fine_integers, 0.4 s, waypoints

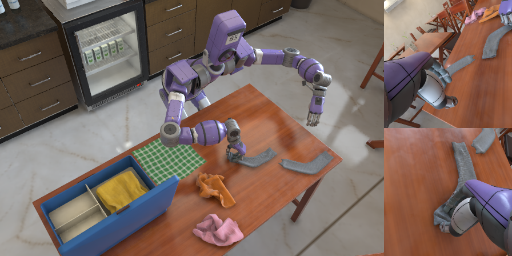R 458 -136 21, -27 -26 -93, 67 64 -38, 24, tips 15 26 124, 21 65 125, 4 66 125, -13 67 122. L 589 275 132, 11 -14 -98, -63 75 -18, 34, tips 15 -22 125, 21 -71 126, 4 -71 125, -13 -72 122. Base. Camera 1143 -976 1486, -50 41 -77, 61 80 3
45816,-13614,2148,-11548,-27103,5290,2372,1471,2649,12394,2088,6486,12489,410,6556,12494,-1269,6666,12195,58868,27492,13249,-10501,28872,-2557,3393,1470,-2209,12473,2098,-7084,12556,407,-7120,12539,-1259,-7174,12150,0,0,0

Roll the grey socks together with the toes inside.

45808,-13610,2265,-11550,-27118,5282,2830,1494,2612,12414,2081,7073,12556,397,6912,12520,-1268,6698,12184,58883,27493,13241,-10501,28873,-2556,3408,1470,-2137,12432,2101,-7079,12558,390,-7164,12567,-1256,-7179,12147,0,4,0
